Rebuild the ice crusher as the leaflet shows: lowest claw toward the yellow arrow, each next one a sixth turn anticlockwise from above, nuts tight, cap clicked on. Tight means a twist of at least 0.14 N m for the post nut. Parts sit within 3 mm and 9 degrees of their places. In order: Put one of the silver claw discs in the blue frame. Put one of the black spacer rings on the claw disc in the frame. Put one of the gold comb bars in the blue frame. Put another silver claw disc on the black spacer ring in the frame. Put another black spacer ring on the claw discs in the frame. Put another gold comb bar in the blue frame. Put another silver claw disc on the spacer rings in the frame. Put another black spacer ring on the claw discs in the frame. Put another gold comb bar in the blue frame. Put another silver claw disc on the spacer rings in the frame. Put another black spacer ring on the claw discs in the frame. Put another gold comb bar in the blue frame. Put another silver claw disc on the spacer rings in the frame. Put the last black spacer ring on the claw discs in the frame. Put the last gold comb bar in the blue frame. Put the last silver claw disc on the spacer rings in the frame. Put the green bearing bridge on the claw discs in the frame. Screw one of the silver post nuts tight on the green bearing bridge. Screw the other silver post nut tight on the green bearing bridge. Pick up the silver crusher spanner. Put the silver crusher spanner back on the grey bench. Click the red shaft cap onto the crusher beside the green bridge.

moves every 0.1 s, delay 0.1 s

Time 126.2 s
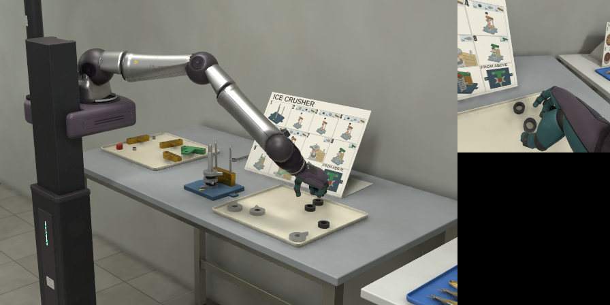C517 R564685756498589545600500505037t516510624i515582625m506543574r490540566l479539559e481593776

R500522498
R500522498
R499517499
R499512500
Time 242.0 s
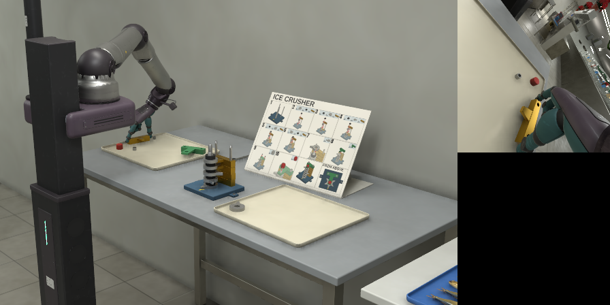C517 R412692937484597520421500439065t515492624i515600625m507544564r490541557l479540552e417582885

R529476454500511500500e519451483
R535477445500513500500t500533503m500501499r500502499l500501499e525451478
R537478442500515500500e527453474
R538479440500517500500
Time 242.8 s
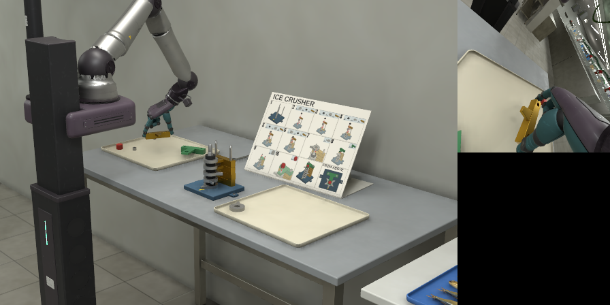C517 R439676896494597525403500476065t515492624i515600625m507545563r490543556l478542551e433551867

R537479440500522500500
R537479440500522500500
R538479440500522500500
R538479441500522500500e520481463
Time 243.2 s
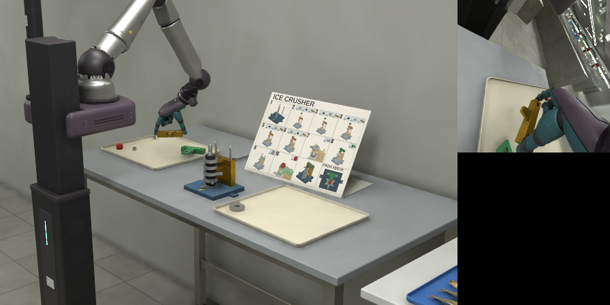C517 R451670878500596526400500500065t515492624i515600625m507545563r490543556l478542551e440541854

R538479441500522500500t499532503e518483463
R538480441500522500500e517486464
R538480440499522500500e514488466
R537480440499522501500
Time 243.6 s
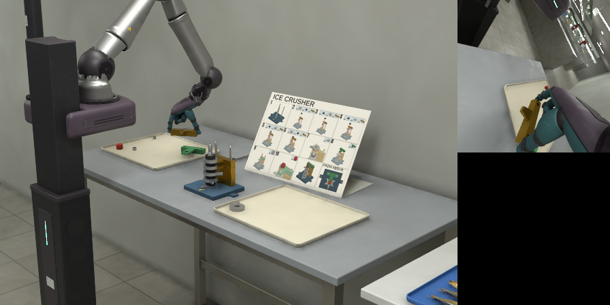C517 R465663857507596525404500527065t515492624i515600625m507545563r490543556l478542551e447536841

R537479441500521500500
R536479441500520500500
R537479442500520500500
R537480441499519500500
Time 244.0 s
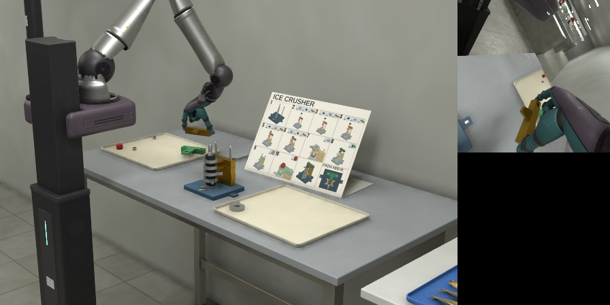C517 R478656836513596523414500551065t515492624i515600625m507545563r490543556l478542551e451533830

R538480442500518500500
R537481442500516500500
R533486448500515500500
R526498459499512500500
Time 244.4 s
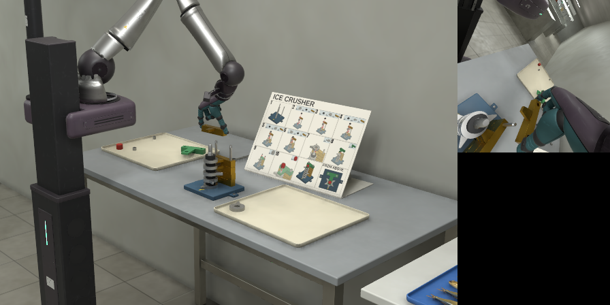C517 R492650816517597519427499568065t515492624i515600625m507545563r490543556l478542551e456534820

R516505473500509499500
R508506486
R502502495500502499500
hold
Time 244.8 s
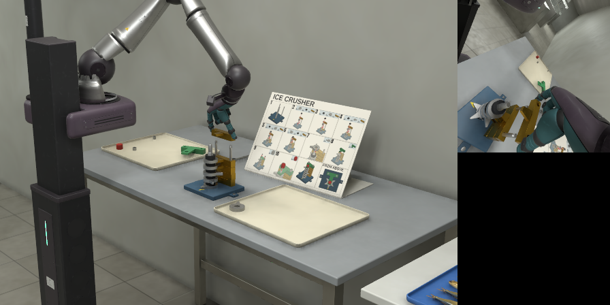C517 R497652809519596518432500574065t515492624i515600625m507545563r490543556l478542551e460537817

hold
hold
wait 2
R498498501
hold
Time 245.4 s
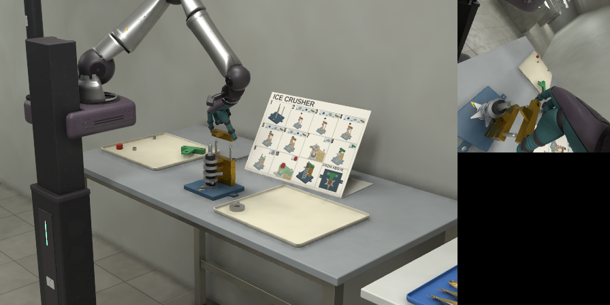C517 R497652809519597518432500574065t515492624i515600625m507545563r490543556l478542551e460537817

hold
R499499500
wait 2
R499503499
R499507499501500500500
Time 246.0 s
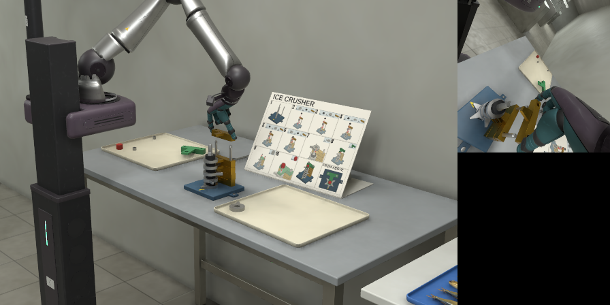C517 R497652809519597518432500574065t515492624i515600625m507545563r490543556l478542551e460537817

R499509499
R499508499
R499506499
R498505500
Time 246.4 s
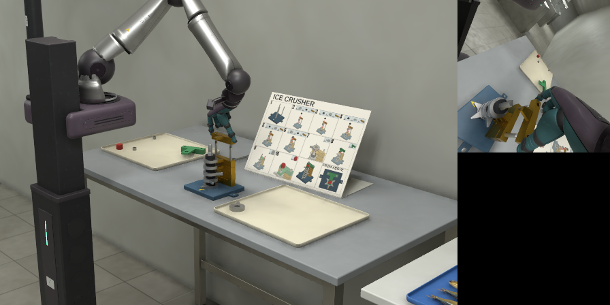C517 R497655809519596518432499574065t515492624i515600625m507545563r490543556l478542551e462540817

R498504500t498532503i502466502
R498504500
hold
hold
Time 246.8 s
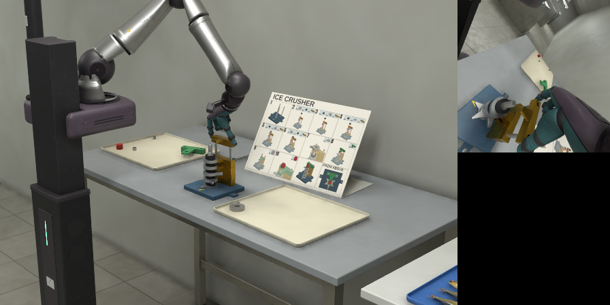C517 R496657809519596519432499574065t513492624i516600625m507545563r490543556l478542551e463541817

R499499499
Rt501532503
hold
R499499500
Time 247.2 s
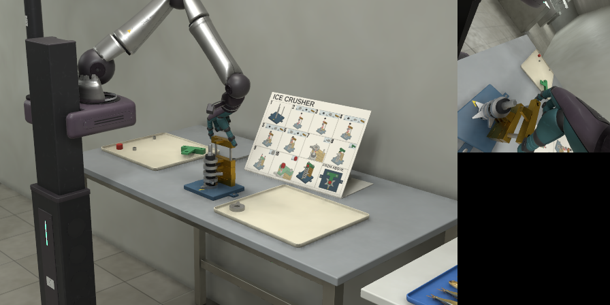C517 R497658809519596519432499574065t514492624i516600625m507545563r490543556l478542551e464541817

R500499501495500505500
R501498502490500510500
R502498503487499514500
R502499503486499515500t502532503
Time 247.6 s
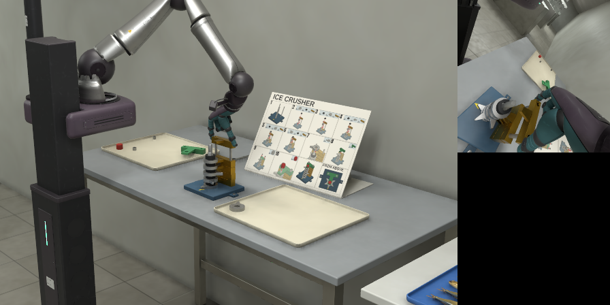C517 R497658809509599510432499574065t514492624i516600625m507545563r490543556l478542551e464543821

R501500502486500515500
R501500502486500515500
R501501502486500515500
R502501502486499515500
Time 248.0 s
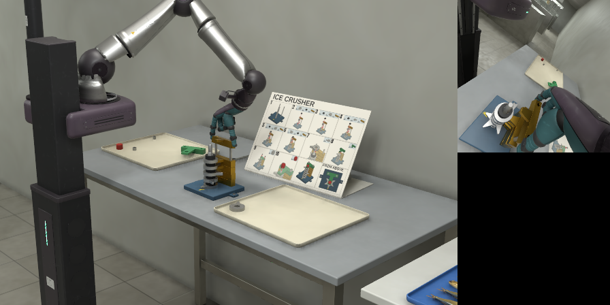C517 R497658809490599493432499574065t515492624i515599625m507545563r490543556l478542551e467549828

R502502502485499515500
R502502503485499515500
R502503503485500515500
R502506503487500514500
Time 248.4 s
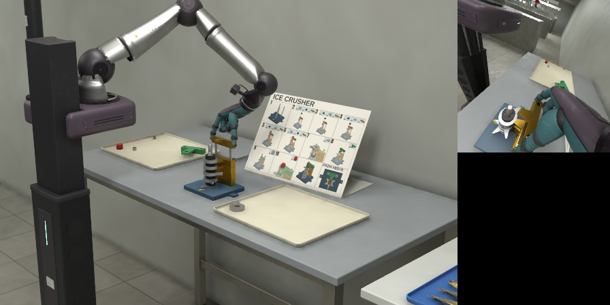C517 R497658810472593476432499573065t516492624i516599626m507545563r490543556l478542551e470558833

R501518502491500509500
R500531501e512528500
R500534500t496532503i499467501e511524497
R501525501e508517497
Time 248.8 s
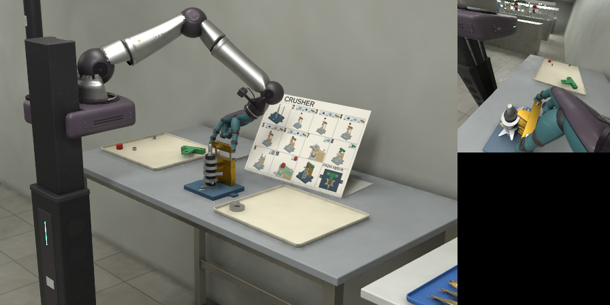C517 R497667809464588468432499574065t518492624i517599626m507545563r490543556l478542551e473568834

Re504508498
R501503501
hold
hold
R501501501500500500500t498516503i500484502
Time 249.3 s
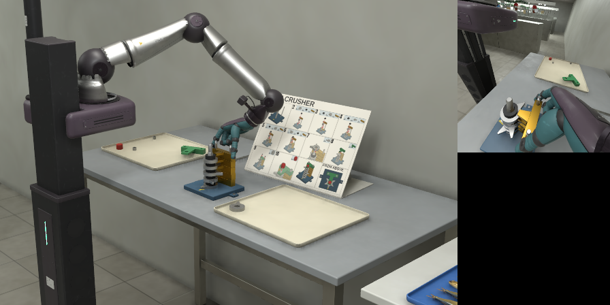C517 R497669809465588468432499573065t518492624i517599626m507545563r490543556l478542551e474570834

R501500501t501500500i500499500
R501499501t500498499i500502500
R501497501t500497499i500503500
R500490500t499498499i500503499
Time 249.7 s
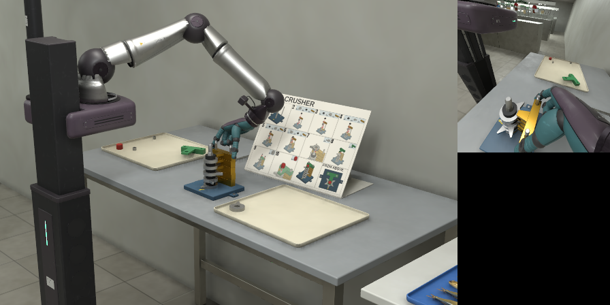C517 R497668810464588468432500573070t518489623i517603625m507545563r490543556l478542551e474570834

R499481499
R499467499
R499456500t500499500i500504499
R499454500
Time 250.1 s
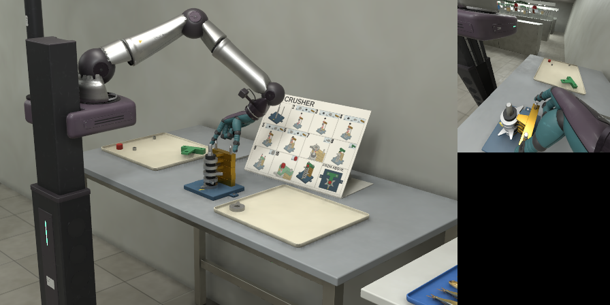C517 R498659810465588468432500573070t518488623i517601626m507545563r490543556l478542551e472563834

R498460500t499500500i499505498m500499505r500498504l500498504
R498475499500500500500t498501500m500498507l500499503
Ri499502499m500498507r500498507l501498506
Rt498500500i499503499m500500506r500500504
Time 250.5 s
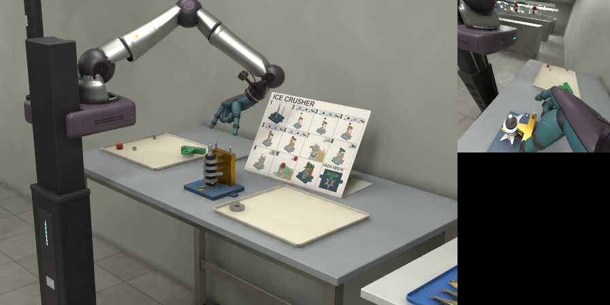C517 R497648810465588468432500573069t516488623i516602625m507543569r490541560l478540555e468557835

Rm500500505r500500504l500500503
Rr500500502l500500502
Rr500500502
R500500499500501500500t500505501i500494501r500499502l501499502
R501503492500505499500t500511501i500489501
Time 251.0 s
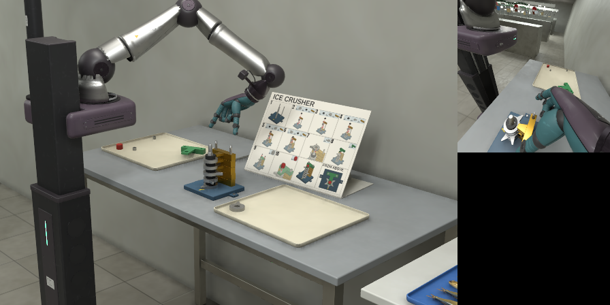C517 R497648810465588468432500573071t515488623i515605624m507543574r490541565l478539559e468557834

R503506482501511499500t500514501i500486501
R505510471501519498500t500513500i500487500
R507513463502527497500t500512500i500489500
R507515459502532496500t500506500i500494500e516505457
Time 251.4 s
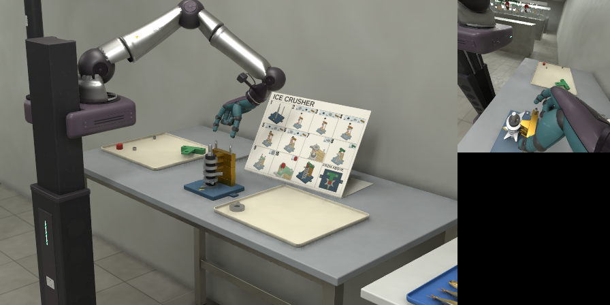C517 R499651803461589474444500583047t515504624i515588625m507543574r490540566l479539560e472559827

R507515459502536496500t500504500i500497500
R506515460501537496500t500512500i500489500m500500498r500500499l500501498
R506514462500537496500t500504500i500495500m499500500r500501500l500501500
R505513464500537495500t501512499i501488499m500500498r500501498l500501498
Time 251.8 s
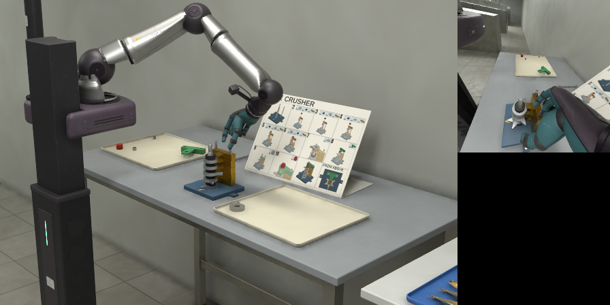C517 R501657790458591494485500599032t515514624i515579625m506543573r490540565l479539559e477561811

R504512465500537495500t500496500i500506500m500500501r500500501l500500501
R503512466499537495500
R503512466498536495500
R503512467498536496500m500500501
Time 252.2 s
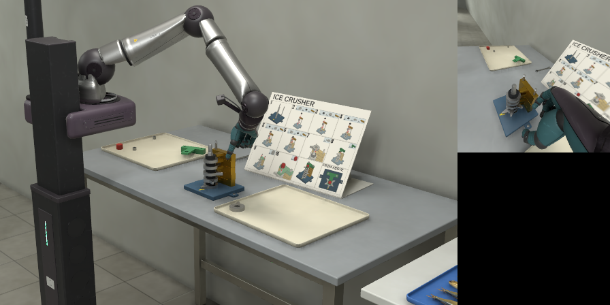C517 R504661778464593511530500595035t515513624i515582625m506543574r490540566l478539559e478561800

R503512467498537496500
R503513466497537496500
R502514467497537496500
R502516469496537497500
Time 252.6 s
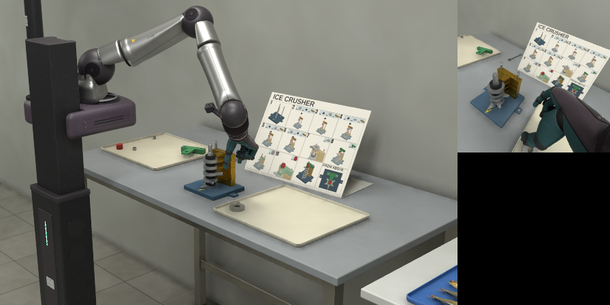C517 R506666766476595522569500572037t515511624i515583625m506543574r490540566l478539560e477560792

R501520473496537497500
R500527481496536498500
R499534489496535498500
R498536496496530499500
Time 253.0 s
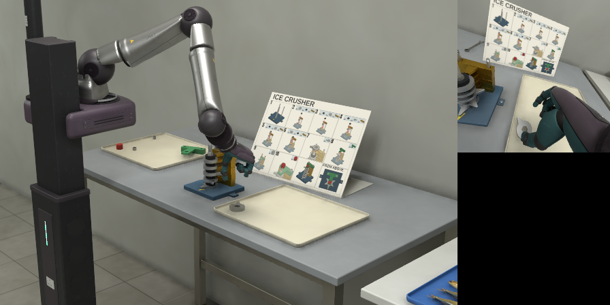C517 R507674758490596526594500534037t515511624i515583625m506543574r490540566l478539560e477562790

R498533499496524499500
R498521501498514499500
hold
hold
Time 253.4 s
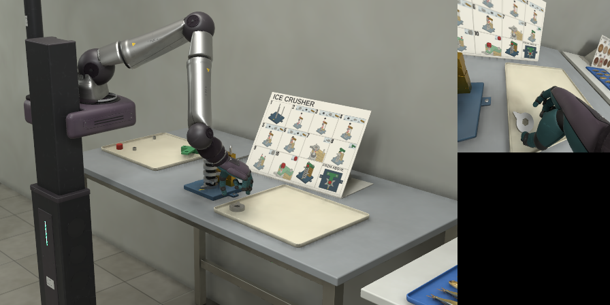C517 R507685757498597524600500508037t515511624i515583625m506543574r490540566l478539560e479565790

R499500500499500500500
hold
hold
R500508501500499500500
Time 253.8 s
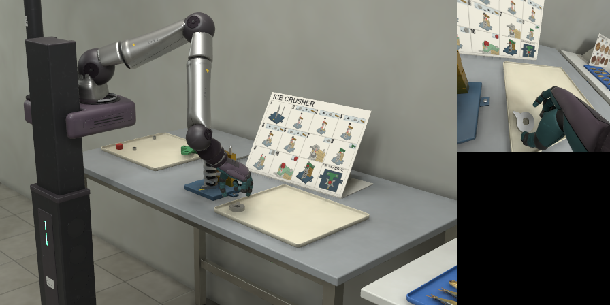C517 R507685757498597524600500507037t515511624i515583625m506543574r490540566l478539560e479565790

R501517501
R502524501500499499500
R501523501500499499500
R500518501
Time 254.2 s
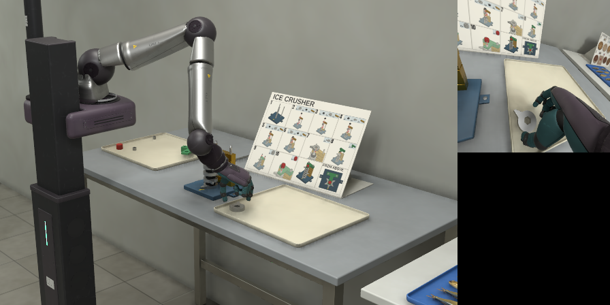C517 R508691757498597524600500509037t515511624i515583625m506543574r490540566l478539560e480571789

R499512500
hold
hold
R498501501
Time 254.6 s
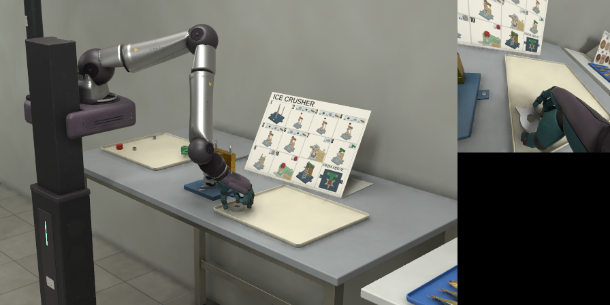C517 R508695757498597524600500509037t516511624i515583625m506543574r490540566l478539560e481573788

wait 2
Rt499512500i499488500
Ri500488500
Rt499508500i500492500
Rt500504499i501499499m500500499r500500499
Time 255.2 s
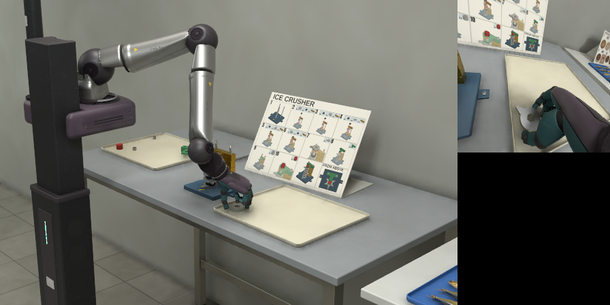C517 R508695757498597524600500509028t515516625i515575626m506543574r490540566l478539560e481573788

Rt500509498i501493498m500500497r500500497l501500498
Rt501515497i502487497
Ri501488498m500500497r500500497l501500497
Rt500517498i501486498m500500497r500500497
Rm500500497r500500497l501500498
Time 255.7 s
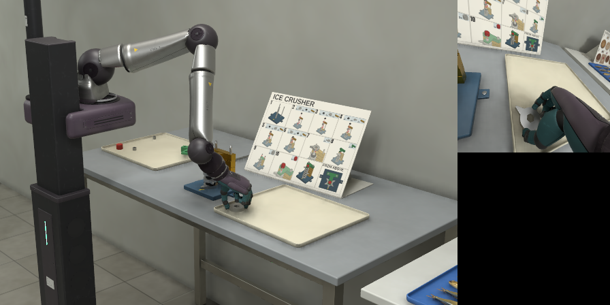C517 R508695757498597524600500509026t516517624i515574625m506543570r490540562l479539556e481573788

Rt501517497m500500497r500500497l500500498
Ri502486497m500500497r500500497l500500498
hold
R499496501m500500497r500501497l500501498
R499487502
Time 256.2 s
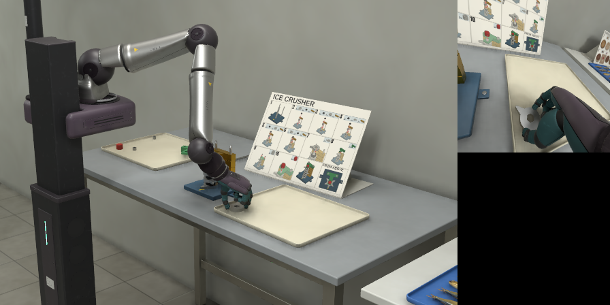C517 R508695757498597524600500509026t516518624i515574625m506543566r490540559l479539554e481573788

R497474507500495499500
R493460515500486500500i501485497m500501498r499501499l500501498
R487453525500477500500
R482452535501471500500
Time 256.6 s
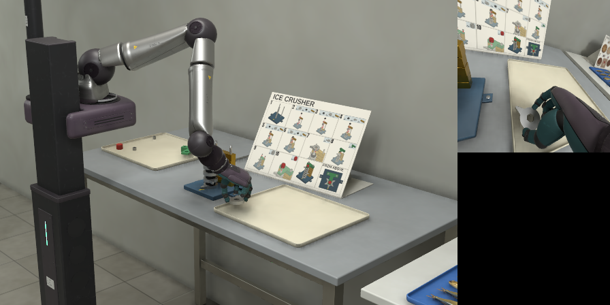C517 R507686760496597523598500519026t516518624i515574625m506544564r490541557l478541552e478564792

R479455541501467500500m500501499r500502499l500501499
R479457543501465501500
R479459541500464501500
R479460540500464501500
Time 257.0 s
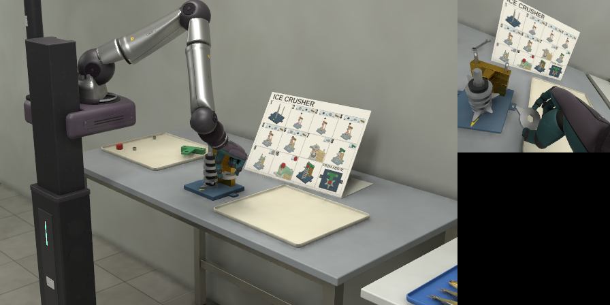C517 R499668776486597519580500560026t516518624i515574625m506545562r490543556l478542550e473552801

R480460540500464500500
R480460541500464500500
R479461542500464501500
R478464542501464501500
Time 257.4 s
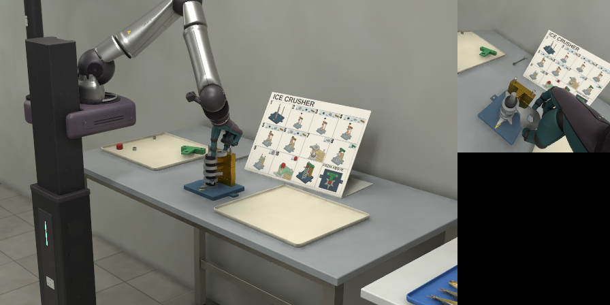C517 R492655790479597511547500588026t516518624i515574625m506545562r490543556l478542550e465542812

R481477535501468501500
R487498523501475501500
R493511512500483500500
R497511504
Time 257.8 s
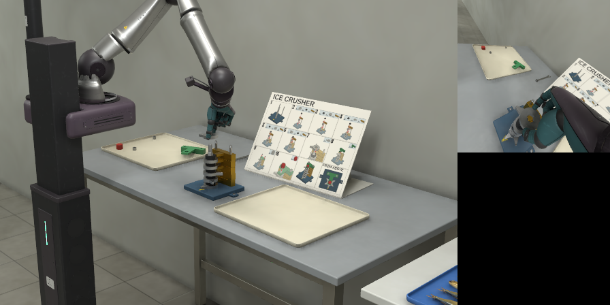C517 R487651800476597504516500599026t516518624i515574625m506545562r490543556l478542550e462539818

R499505501
hold
hold
hold
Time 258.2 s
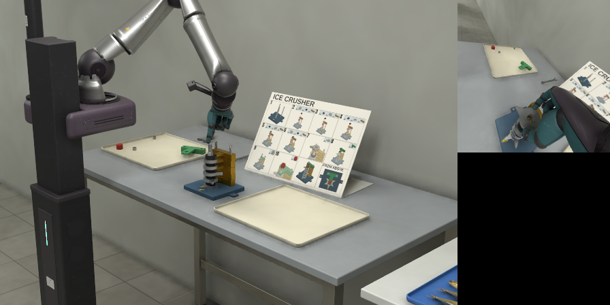C517 R487653800477597503513500599026t516518624i515574625m506545562r490543556l478542550e463540818

R500502500500498502500
R501505500500495504500
R501508500
R500510500
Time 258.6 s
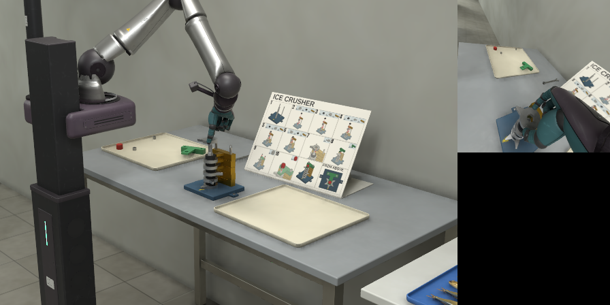C517 R487655800473596502509501600026t516518624i515574625m506545562r490543556l478542550e465543819

R499512500
R498514500
R499515499
R499514499
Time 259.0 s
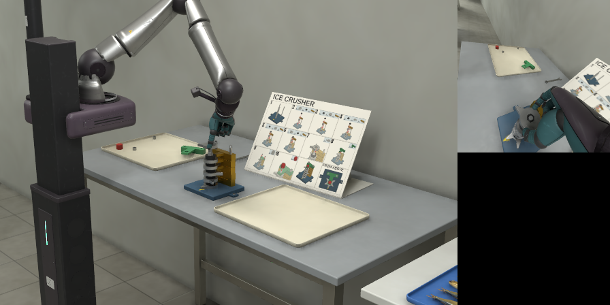C517 R487659800473596502509501600026t516518624i515574625m506545562r490543556l478542550e467546818

R499513500500500500500
R499511500
R499507500
hold
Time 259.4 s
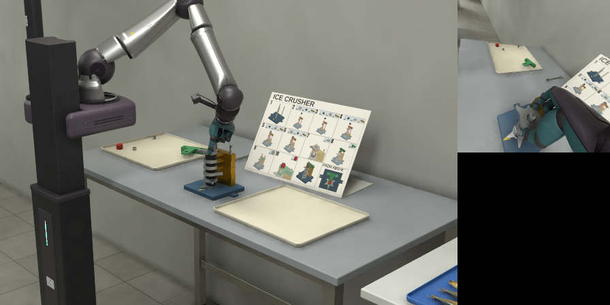C517 R487664800473596502509501600026t516518624i515574625m506545562r490543556l478542550e469549818

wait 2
Rt500508499i501492499
Rt499500500i500499500
R499498500t500498500i500502500
R499496500t500496500i500504500
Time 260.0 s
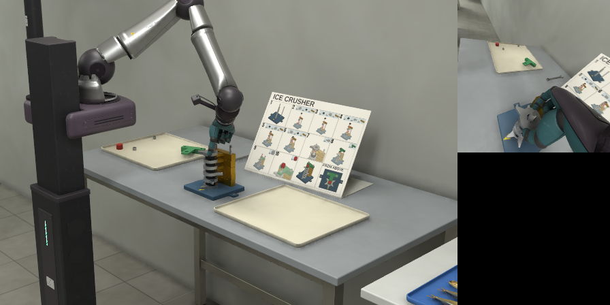C517 R487664800473596502509501600029t515516624i514575625m506545562r490543556l478542550e469549818

R499492499t500493500i500507500m500499503r500499502l500499501
R499486499t500494500m500499506r500497504l501498505
R499476499t500497500r500499505l500498504
R499467500m500500506r500499503l501498506
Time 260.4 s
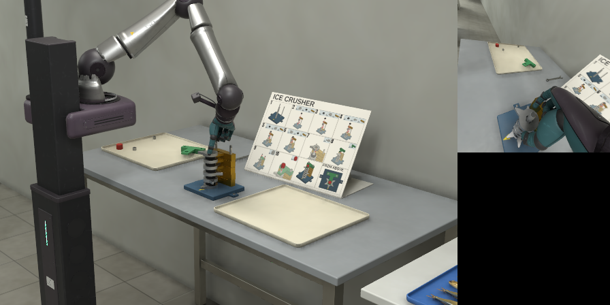C517 R487661800473596502509501600037t515510624i514582625m506544567r490541559l478540553e467546818

R499464500i501501500m500500506r500501504
R498469500l501500504
R498480500m500500503r500500503l500500502
hold
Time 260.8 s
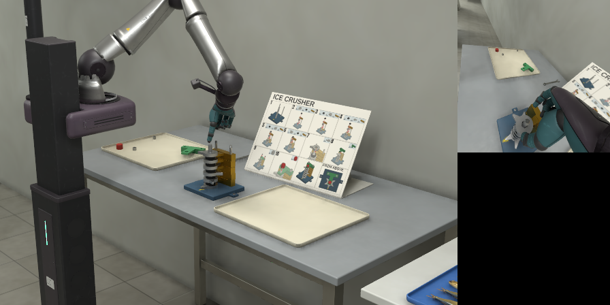C517 R487649800473596502509501600038t515510624i515583625m506544573r490542563l479539558e462539819

Rr500500502l500500501
Rr500499501
R499499499501500500500r500499501
Rr500499501
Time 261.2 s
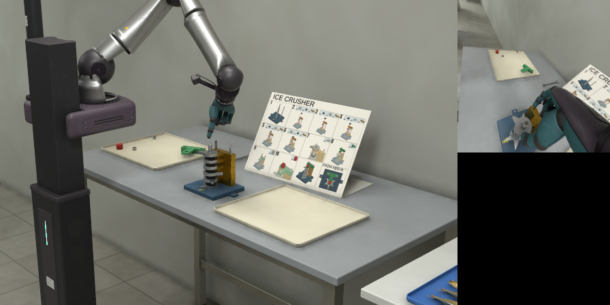C517 R487648800473596502509500600038t515510624i515583625m506544574r490541565l478539560e461539819

hold
R499500501t500494500i500506500
R497503509t500482500i500517500
R495507520500499500500t500480499i500518499
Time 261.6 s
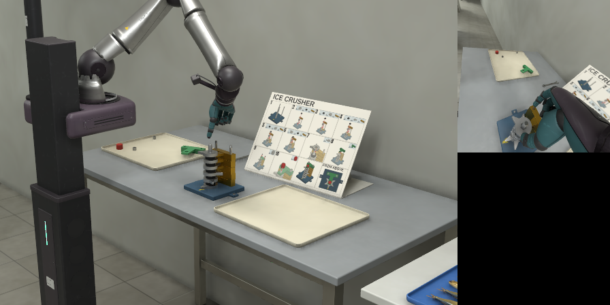C517 R487649802473596503509500600055t515499625i515595626m506544574r490540566l478539560e461539819

R492512535500494501500t500484498i500514498
R490516547500489501500i500508498
R488519558500484502500
R487521564500480502500
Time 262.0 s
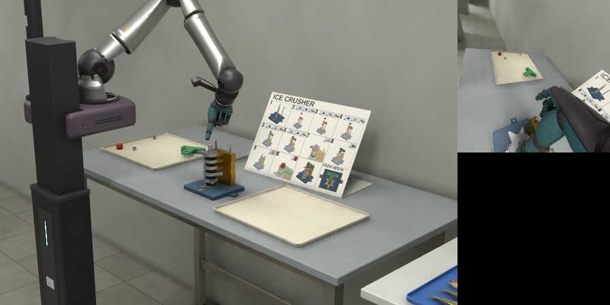C517 R484654816471596499498500600071t515488623i515606623m506544574r490540566l478539560e460540827

R486522567500477502500
R486522567499475502500
R486522568499474502500
R486522568499473503500
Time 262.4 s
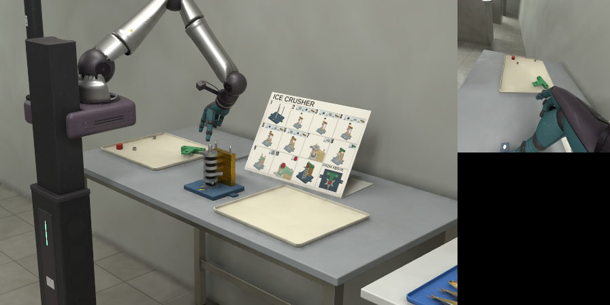C517 R479663843470595488464501593072t515488623i515606623m506544574r490540566l478539560e457546841

R486523568499472503500
R486522567499472503500
R485522567499472502500
R485522567499473502500
